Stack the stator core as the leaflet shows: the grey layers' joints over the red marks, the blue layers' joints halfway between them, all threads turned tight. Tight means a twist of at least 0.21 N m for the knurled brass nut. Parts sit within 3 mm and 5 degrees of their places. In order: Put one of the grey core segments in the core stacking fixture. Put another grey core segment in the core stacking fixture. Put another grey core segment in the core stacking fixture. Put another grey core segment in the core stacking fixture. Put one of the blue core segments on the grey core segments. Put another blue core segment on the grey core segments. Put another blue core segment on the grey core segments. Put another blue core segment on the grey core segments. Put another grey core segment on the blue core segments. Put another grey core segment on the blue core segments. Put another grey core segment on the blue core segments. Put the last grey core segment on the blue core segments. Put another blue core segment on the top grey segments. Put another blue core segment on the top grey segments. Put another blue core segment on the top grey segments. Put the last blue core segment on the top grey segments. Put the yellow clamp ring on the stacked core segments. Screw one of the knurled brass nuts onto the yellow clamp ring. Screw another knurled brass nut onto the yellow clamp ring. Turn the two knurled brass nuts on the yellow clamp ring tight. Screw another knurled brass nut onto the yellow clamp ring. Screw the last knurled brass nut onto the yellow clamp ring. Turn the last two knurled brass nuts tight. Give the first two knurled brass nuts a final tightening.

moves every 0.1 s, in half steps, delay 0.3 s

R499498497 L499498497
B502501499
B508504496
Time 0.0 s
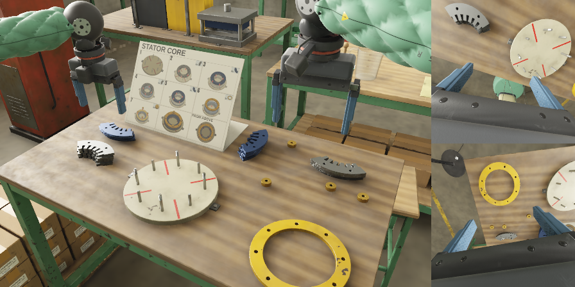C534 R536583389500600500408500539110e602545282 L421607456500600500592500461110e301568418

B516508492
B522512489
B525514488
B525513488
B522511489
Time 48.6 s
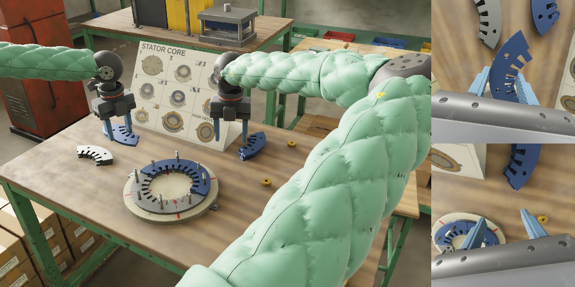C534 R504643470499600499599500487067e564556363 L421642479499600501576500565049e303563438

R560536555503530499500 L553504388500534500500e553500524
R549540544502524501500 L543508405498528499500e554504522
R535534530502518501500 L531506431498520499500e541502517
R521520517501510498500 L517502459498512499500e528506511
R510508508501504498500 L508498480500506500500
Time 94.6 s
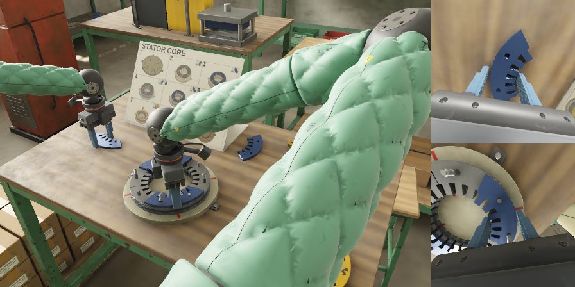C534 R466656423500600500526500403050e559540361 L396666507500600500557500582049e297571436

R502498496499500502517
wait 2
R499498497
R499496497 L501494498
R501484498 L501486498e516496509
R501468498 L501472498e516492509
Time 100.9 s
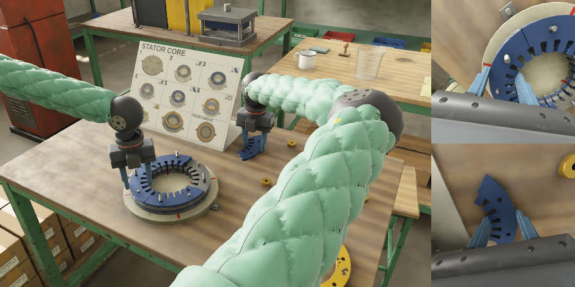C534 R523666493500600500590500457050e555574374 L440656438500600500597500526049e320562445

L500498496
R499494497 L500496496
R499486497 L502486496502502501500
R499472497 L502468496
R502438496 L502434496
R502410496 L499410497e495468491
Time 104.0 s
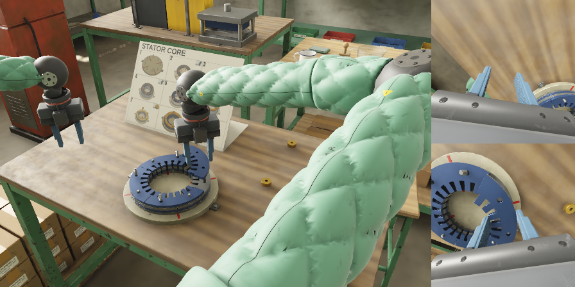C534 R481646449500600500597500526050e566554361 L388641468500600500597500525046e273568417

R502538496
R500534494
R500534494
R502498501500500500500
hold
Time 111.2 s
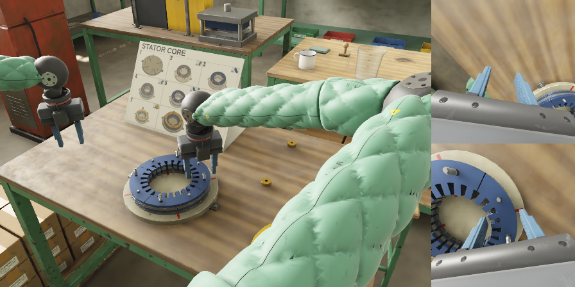C534 R482657449496600509597501526062e570562359 L388641468500600500597500525046e273568417

R499496497
Re482476512
Re467444517
Re460432518
Re456434518
Re454436518
Re449438518
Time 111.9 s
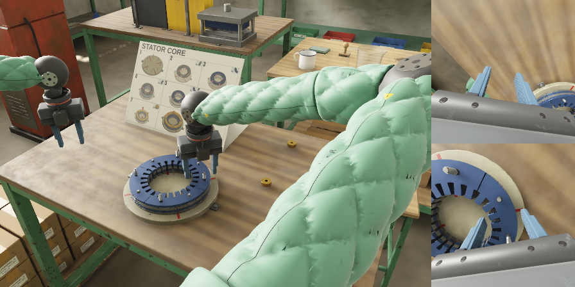C534 R481657449497600509597501526067e567555360 L388641468500600500597500525046e273568417

Re447442519
Re447446517
Re442448519
Re452464517
hold
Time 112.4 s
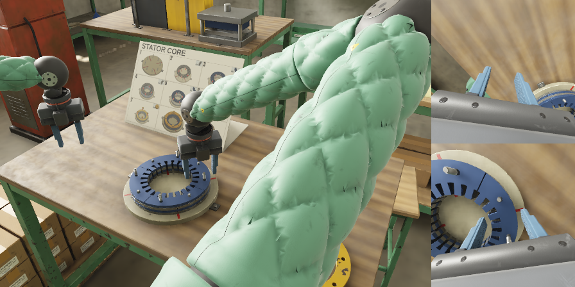C534 R482657449496600509597501526067e556536362 L388641468500600500597500525046e273568417

hold
hold
R503500497498500499500 L503496497500500500520
R504498495494500498500e510534513
R502486494491500496500e520544510 L504496495
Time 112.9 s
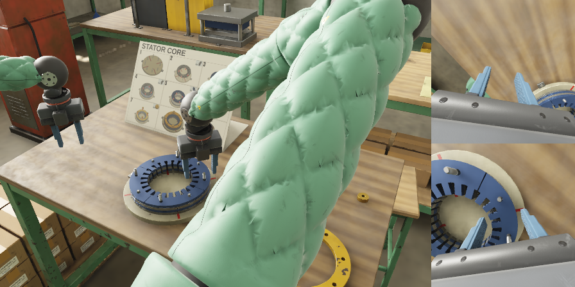C534 R482657449496600509597501526067e547525363 L388641468500600500597500525046e273568417

R502470494491500496500e529546503 L512494492500502500500
R502444494493500497500e528532496 L532494481499506502500
R505430493493500497500 L552492468499508502500
R510440491494502498500 L580492453500514500500
R514468482498506499480 L599492444500518500480e580474557
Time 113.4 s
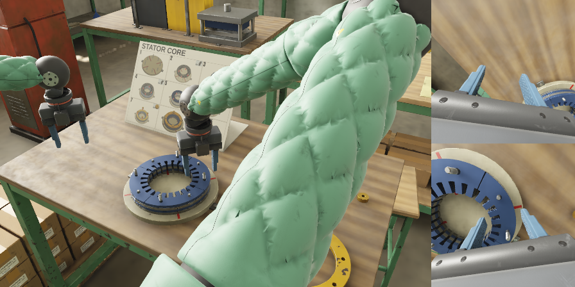C534 R482653448499600503597500526067e551530363 L390641467500600500597500524066e274567418

R532488465500510500500 L615494435500520500500e601468565
R552494448500514500500 L627494429500520500500e613470568
R572496430500520500500 L630494426501522498500e616480565
R582496417500524500500 L631498424501522498500e626482563
R587496410500526500500 L626498426500522500500e632482557
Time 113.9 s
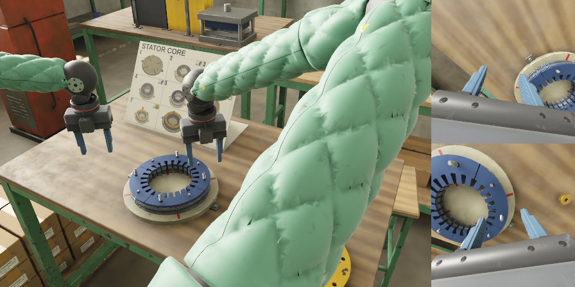C534 R487643444500600500598500521067e556527357 L414640454499600500599501510050e290561429

R590496407500526500500 L627500427500522500500e643484552
R592498408500526500500 L627502427500522500500e648490546
R592498408498526499500 L627502427501522498500e649494538
R591498410498526499500 L627504429499522497500e646500530
R592496408500526500500 L627506429499522497500e653504522
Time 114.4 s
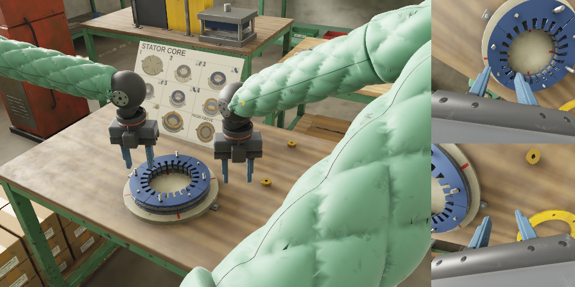C534 R509643422500600501600500499047e571522337 L447640435499600500600501490046e322554444

R593498406500526500500 L627508427500522500500e658510515
R593500406498526499500 L626508426500522500500e653512507
R590510407498528499500 L627516427501522498500e656524499
R589520409498528499500e551550391 L627526429501522498500e654530494
R585532414498526499500e558580392 L619536432499520497500e646538487
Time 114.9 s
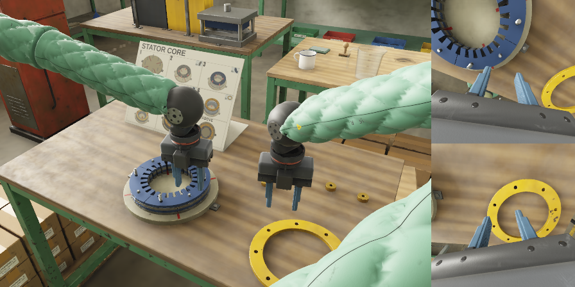C534 R532643399500600501597501476047e586521308 L480642417499600500596501471046e360552450

R576544421498522499500e555600397 L607542440499518497500e631542482
R561544436501518498500e547606413 L587542452501516498500e607542481
R546536452501514498500e537600431 L563536463501512498500e581540482
R526522469e523574460 L534522480501506498500e548528489
R508510486498504499500e512542487 L512510492
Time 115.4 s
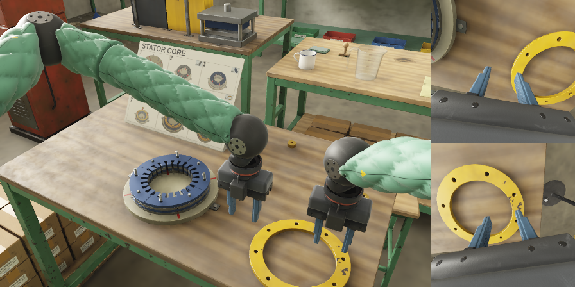C534 R555652377499600500589501455047e600536276 L511651399499600500589501454046e397557447

hold
R498498499 L497500501
L498498499500502500500
hold
hold
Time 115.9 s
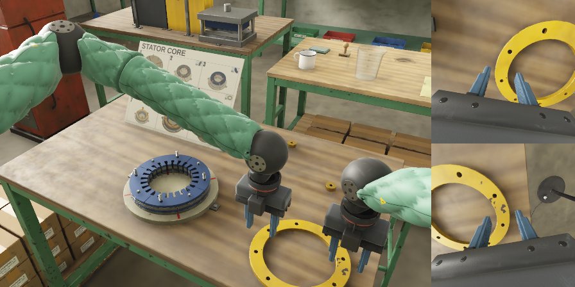C534 R560657372500600500587500450047e605552264 L518656395500600500587500451046e408562445

hold
hold
R494496500 L496496500
R493496501 L493496501
R493496501 L493498501
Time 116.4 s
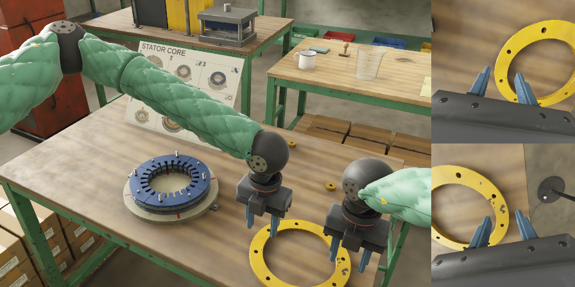C534 R560657371500600500587500450047e605552264 L519656395500600500587501450046e409562445

L495498502
hold
hold
R499506497e504516510 L497506497
R499516497e507526509 L498516495
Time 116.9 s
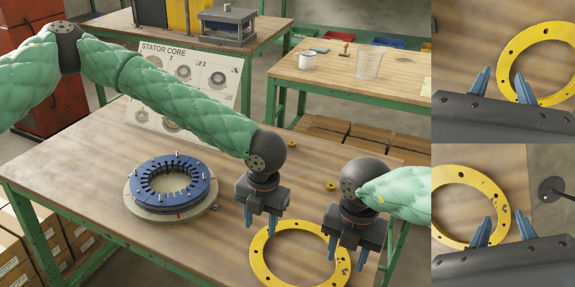C534 R559656372500600500587500450047e605552265 L518656396500600500587500450046e408562445

R499526497e509538510 L499526497498498499500
R498528499e509544510 L498530499
R496526498e508536508 L496528500
R496522498e505526509 L496522498
R496516498e504524510 L498516499
